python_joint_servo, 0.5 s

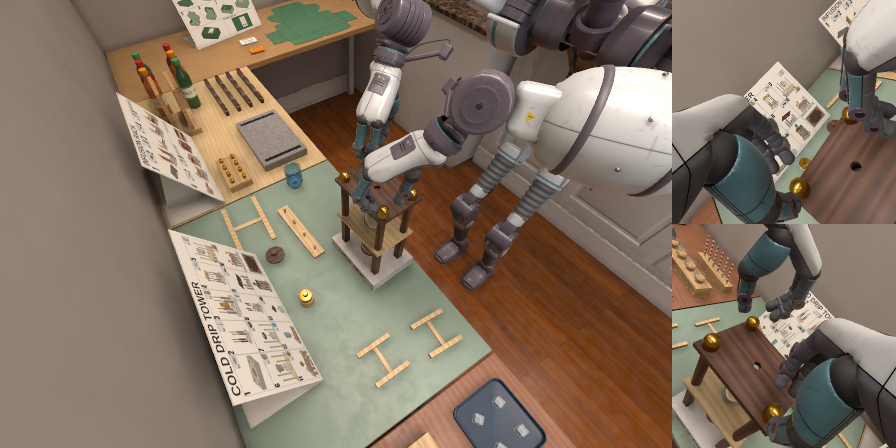R joints 145 49 -113 120 78 -57 54, 672 -105 361, 0 -2 -100, 93 38 0, 35, tips 21 31 153, 33 85 154, 9 86 154. L joints 132 39 -99 104 80 -60 43, 759 31 363, -1 -1 -100, -88 47 0, 34, tips 21 -31 153, 34 -85 155, 9 -85 154. Torso joints 469. Base. Camera 1063 317 861, -31 -49 -82, -81 58 -4
right.servo_j([2.538, 0.854, -1.968, 2.094, 1.365, -1.003, 0.945])
right.gripper.move(0.035)
right.move_thumb(0.021, 0.031, 0.153)
right.move_index(0.033, 0.085, 0.154)
right.move_middle(0.009, 0.086, 0.154)
left.servo_j([2.301, 0.680, -1.731, 1.812, 1.398, -1.039, 0.744])
left.gripper.move(0.034)
left.move_thumb(0.021, -0.031, 0.153)
left.move_index(0.034, -0.085, 0.155)
left.move_middle(0.009, -0.085, 0.154)
torso.move(0.469)
base.move(0.000, 0.000, 0.000)

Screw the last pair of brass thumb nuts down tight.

right.servo_j([2.380, 0.902, -1.822, 1.917, 1.903, -0.910, -0.151])
right.move_thumb(0.021, 0.030, 0.153)
right.move_index(0.033, 0.085, 0.155)
right.move_middle(0.009, 0.085, 0.155)
left.servo_j([2.368, 0.545, -1.798, 1.832, 1.221, -1.418, 1.548])
left.move_thumb(0.021, -0.030, 0.153)
left.move_index(0.034, -0.085, 0.154)
